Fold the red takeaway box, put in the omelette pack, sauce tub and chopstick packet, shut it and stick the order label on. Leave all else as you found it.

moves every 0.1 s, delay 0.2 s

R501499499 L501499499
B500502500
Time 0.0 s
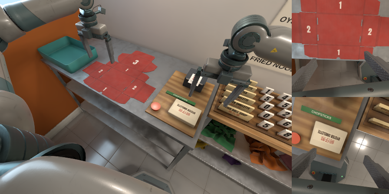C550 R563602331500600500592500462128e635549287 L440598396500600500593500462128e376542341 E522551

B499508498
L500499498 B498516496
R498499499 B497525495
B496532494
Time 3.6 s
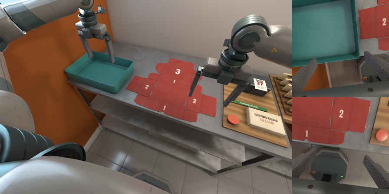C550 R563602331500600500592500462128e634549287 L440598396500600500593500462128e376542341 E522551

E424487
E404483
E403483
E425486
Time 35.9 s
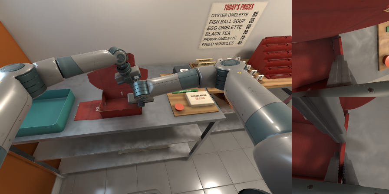C545 R491646379494588547599500513009e577568349 L488631386532595505594468513000e402561329 E493546

hold
hold
hold
hold
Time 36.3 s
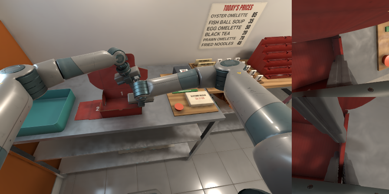C545 R491646380494588547599500513009e577569349 L488631387533594505593467513000e401562330 E493546

hold
hold
hold
L501530499
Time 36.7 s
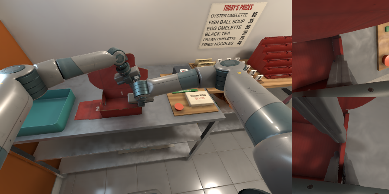C545 R491646380494588547599500513009e577569349 L488631387533594505593467512000e401562330 E493546

hold
hold
hold
hold
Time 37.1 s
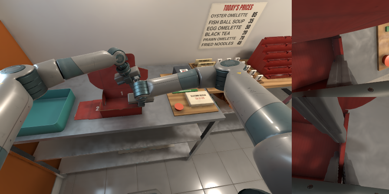C545 R491646380494588547599500513009e577569349 L488631387533594505593467512000e401562330 E493546

hold
hold
hold
hold
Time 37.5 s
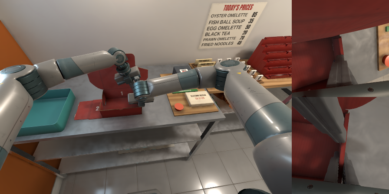C545 R491647380494588547599500513009e577569349 L488631387533594505594467512000e401562330 E493546

hold
hold
hold
hold
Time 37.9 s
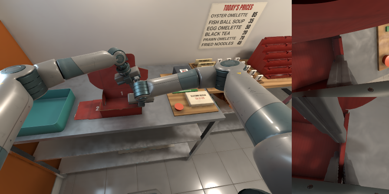C545 R491647380494588547599500513009e577569349 L488631387533594505594467512000e402562330 E493546

hold
hold
hold
hold
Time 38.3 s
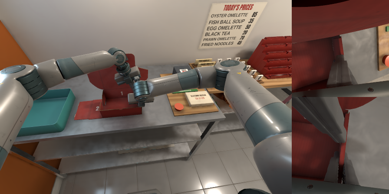C545 R491647380494588547599500513009e577569349 L488631387533594505594467512000e401562330 E493546

hold
hold
hold
hold
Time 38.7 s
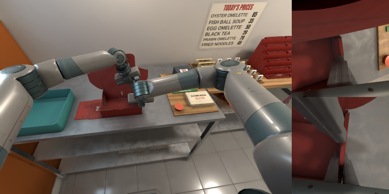C545 R491647380494588547599500513009e577569349 L488631387533594505594467512000e402562330 E493546

hold
hold
hold
hold
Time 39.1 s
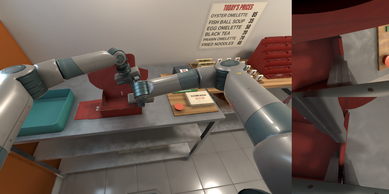C545 R491647380494588547599500513009e577569349 L488631387533594505594467512000e402562330 E493546

hold
R498501498 L500515498
R498499498 L500503498
L500492498e504488503
L501482498500500502500
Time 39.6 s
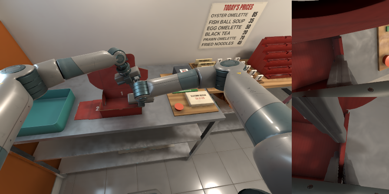C545 R491647379494588547599500513009e577569349 L488631386532595504594467512000e401562330 E493546

R499498498 L502473498
R501498497 L498468497
R506499499 L486464495500500502500
R511500501 L471463494500500504500
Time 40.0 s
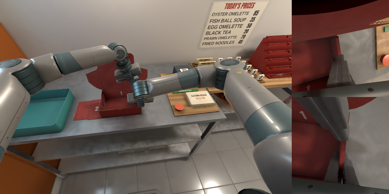C545 R490646377494588547599500513009e577568347 L488625385530595504594469513000e402557328 E493546

R515500503500501500500 L454473491499500505500
R515500503 L443489489499501506500e466488484
R511500502 L436502487499501506500
R505500500 L434507486499501506500
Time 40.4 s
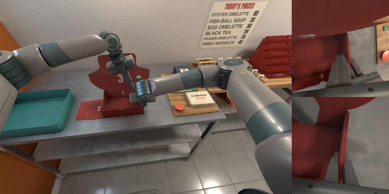C545 R494646378494588547599500512009e580567347 L478614383526596504596473513000e396550326 E493546

L434508486499500506500
L434508486499500506500e464501477
L434509487499500506500e467500477
L435509487499500506500e468500476
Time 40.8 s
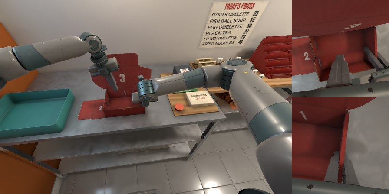C545 R496646379494588547599500512009e582567346 L455617379520598503597480512000e382549319 E493546

L435510487499500506500e470503476
Re499501500 L435511487499500506500e472502476
L437517487499500506500
L439524489499500507500
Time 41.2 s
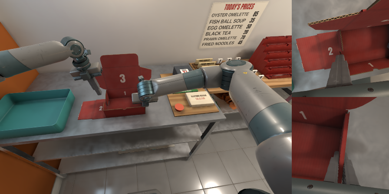C545 R496647379494588547599500512009e582568346 L433621375513599502598487512000e370549310 E493546

L442530490499500507500
L445535491499500507500
L447539492499500506500
L451540493499500506500e491515489
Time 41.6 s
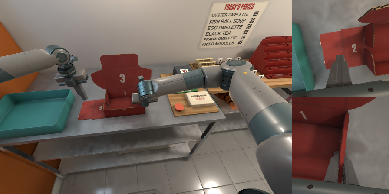C545 R496647379494588547599500512009e583568346 L412629372506600501599494512000e361551301 E493546

L463542494e495516493
L477541496
L490534498
L497524499
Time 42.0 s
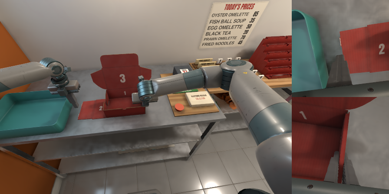C545 R496647379494588547599500512009e583568346 L396643370500600500599500512000e357556296 E493546

L500512499
hold
hold
hold
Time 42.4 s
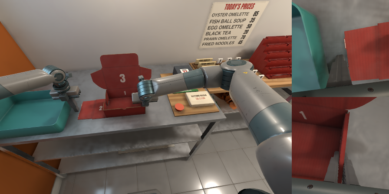C545 R496646379494588547599500512009e583568346 L394650370500600500599500512000e357561296 E493546

L504502499
L507501500
L510501500
L513500500500501499500
L512497500501501492500
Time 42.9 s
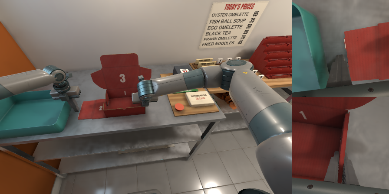C545 R496646379494588547599500512009e583568347 L394650370499600500599501513000e357561296 E493546

L510493500502501484500
L506488500503500478500
L506484500503500475500
L508481500504500475500
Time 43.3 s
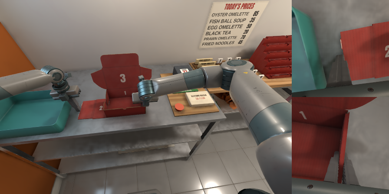C545 R496647379494588547599500512009e583568346 L397650370510599501599490512000e356562295 E493546

L511481501504500476500
L515480501503500481500e495505492
L520481502502500487500
L527482502500500496500
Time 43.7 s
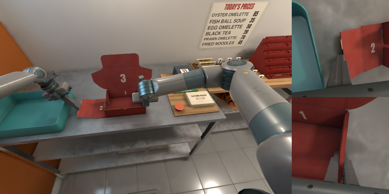C545 R497647379495588547599499512009e583568346 L399644370538593505592462511000e351565287 E493546

L535483503499500504500
L539483504498500513500
L539481504498500519500
L539478504498500522500
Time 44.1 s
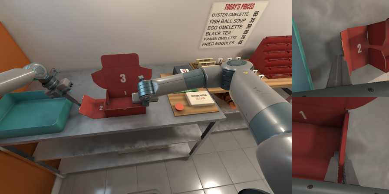C545 R497647379495588547599499512009e583568346 L407638371541591505590459511000e351564287 E493546

L537474503498500523500
L537473503497500523500e541469547
Re499501500 L537473503497500523500e547468546
L538475504498500516500
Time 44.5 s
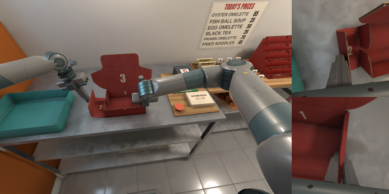C545 R496647379495588547599499512009e583568346 L419631373517598502598483512000e359556299 E493546

L539478504
L538483504500500503500
L539489504
L539497504
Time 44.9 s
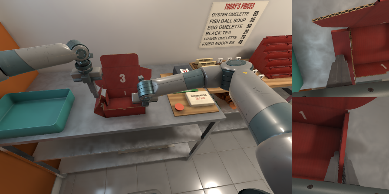C545 R496647379495588547599500512009e582568346 L432623374500600500599500512000e372547312 E493546

L538503503
L527504502e520502513
L515502501
hold
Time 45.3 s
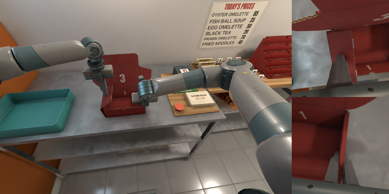C545 R496646379494588547599500512009e582568346 L445623376499600500599501512000e381546318 E493546

hold
hold
hold
hold
L500499498
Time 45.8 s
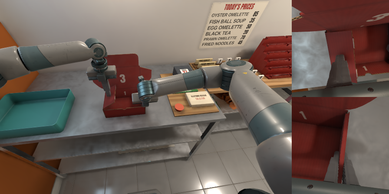C545 R496647379494588547599500512009e582568346 L447623376500600500599500512000e384547320 E493546

hold
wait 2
L496502498
L492506497501500500530
L489513496506500501500
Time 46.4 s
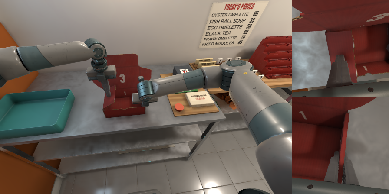C545 R496647379494588547599500512009e582568346 L447623376500600500599500512000e383547320 E493546

R500499499500500500515 L490519495511500502540
L495525494517500503534
R500495497 L501530494520500503510
R502481490 L504533494522501503500
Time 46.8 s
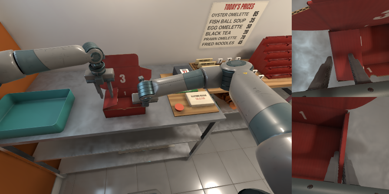C545 R496647379494588547599500512010e583568346 L444627375499600506599501512052e379548317 E493546

R503464481 L504533494523501503491
R504451474 L502531494521501502500e491525492
R500449473499500500500 L500527494519500502494e493524493
R481459483494499502500 L498521495512500501500
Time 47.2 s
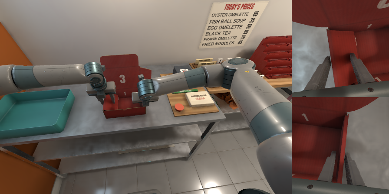C545 R496642376494588547599500512024e583565346 L444638374495595531599501512053e374555313 E493546

R458471495488499505500 L496514497506500501494
R440479504484498507500 L493506499
R434483508482498508476 L490502498500500500480
R433487509482497509500 L490498498
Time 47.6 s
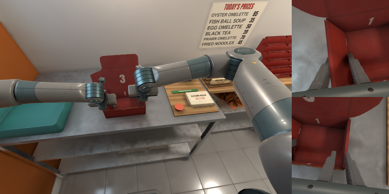C545 R491627370492590542599503513024e580557348 L444645372494588546599500512042e372561312 E493546

R433493510483497509500 L491497497500500501490
R433500511483497509500 L494497498500500502490
R434507513483497509500 L497498499500500502490
R436514514483497509500 L499499500500500502490
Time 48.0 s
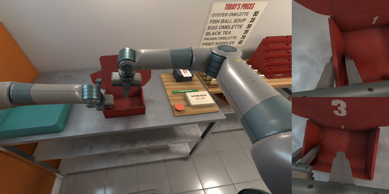C545 R468623374482596521598515513000e565556350 L441646372495588547599499512022e369561309 E493546

R440518513485498509500 L500499500500500501492
R459520509490499506500
R480520504 L502498499500501501497
R496520501 L502500499
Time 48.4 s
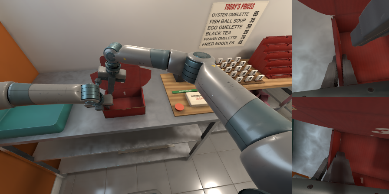C545 R446626378472596500595527512000e545563349 L440645372495588546599500512010e369561308 E493546

R501519500 L502502499
R502522499 L503504499
R501527499500500500500 L503506499
R501527499 L503507499
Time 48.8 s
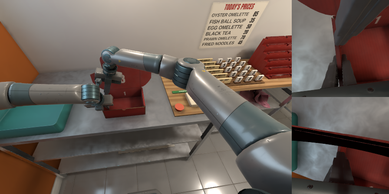C545 R440631380469595496594531511000e539567348 L440646372494588547599500512010e369561309 E493546

L503507499
hold
hold
hold
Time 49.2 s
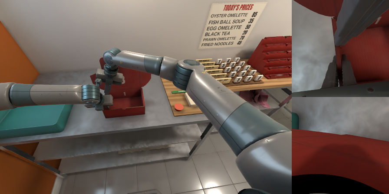C545 R440632382467594497594533511000e539568349 L439646374494588547599500512009e369562310 E493546

R501513499 L505504499499500500515
R501501499 L507498498
R502491498 L506479493e500486502
R504481498 L505459482e495476498
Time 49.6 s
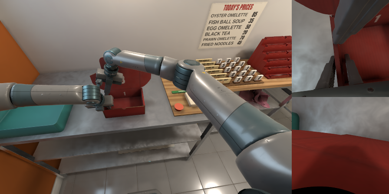C545 R440631381467594496594533511000e539568349 L440647373494589546599500512024e369562310 E493546

R519473496 L505448473e491469495
R536471493501501499500 L503444472e491468494
R555480493499507498500 L494443482496500500500
R565491494498514497540 L482443494491500500476
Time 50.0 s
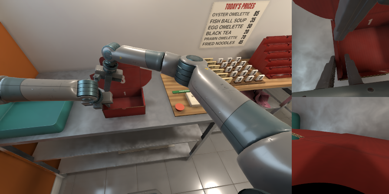C545 R443625379469595496594531511000e542564348 L442634366495588546599500512024e369556308 E493546

R569498495497519496540 L472441503487500499500
R570500494496521496540 L468440506486500498500
R570500493496522496540 L470439509486500498500e491464485
R571500492496522496540 L473440514486500498500e501467494
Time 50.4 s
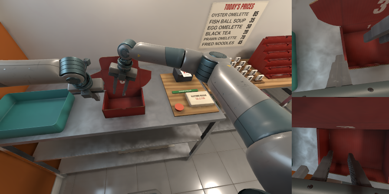C545 R464622378472596500596528495051e561562350 L435615364495593537599501512000e363543304 E493546

R571500493497522496540 L477442523487500499500e511470504
R572500493496522496536 L481445532487499499500
R571500495496522496500 L484448538487499499500
R570500497496522496500 L485450541487500499500
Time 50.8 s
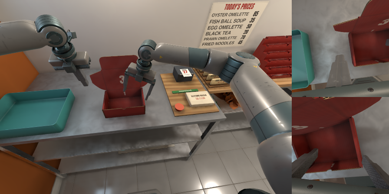C545 R488622376476597503592524469128e582561347 L426595370497598522599500512000e362531300 E493546

R567500501497521496500 L487453541487500499500
R564501505497520496500 L487455538488500499500
R563501508497520496500e539494481 L491466528492500499500
R566501511497520496500 L495481515496500500500
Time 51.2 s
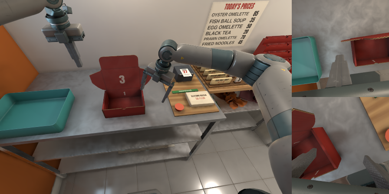C545 R511622375481598505582518446128e601560341 L420578384499600505599500512000e373524308 E493546

R568500511497521496500
R568501511496522496500
R568501512496522496500
R568502513497522495500
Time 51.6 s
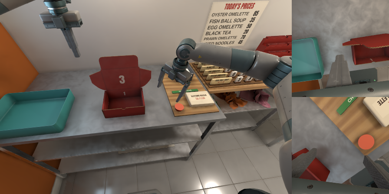C545 R534623379486599505567513427128e615558333 L419571390500600499599500512000e382521314 E493546

R569501512497522495500
R568501512497522495500
R568501511497522496500
R567501512497521496500e517495485
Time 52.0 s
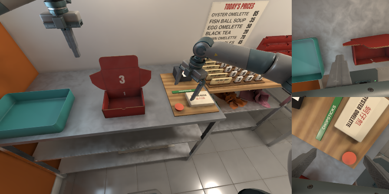C545 R557624383492600504545507411128e626557326 L419571390500600500599500512000e382521314 E493546

R561505510498521496500
R550509508498521495500
R532509504498517496500
R517506502
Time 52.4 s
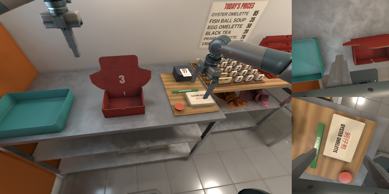C545 R580625387497600501521502402128e633555319 L419571390500600500599500512000e382520314 E493546

hold
hold
hold
hold
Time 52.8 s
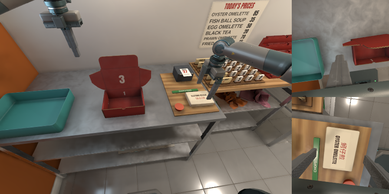C545 R586627388500600500510500400128e634556318 L419571390500600500599500512000e383520314 E493546

hold
R497498499 L499499498
L498499498
R497498498
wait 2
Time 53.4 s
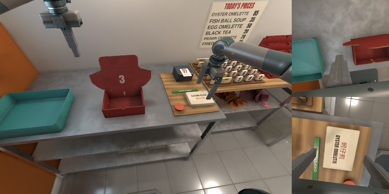C545 R586627388500600500510500401128e634556318 L418571390500600500599500512000e382520314 E493546

hold
R499514499
R498529500
R498542499
R497543500
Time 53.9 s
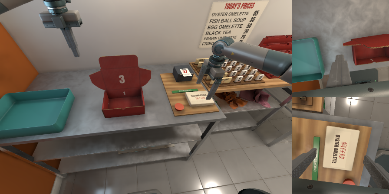C545 R585627388500600500510500401128e634556318 L418571390500600500599500512000e382520314 E493546

R498534499
R499522499
hold
R499503498
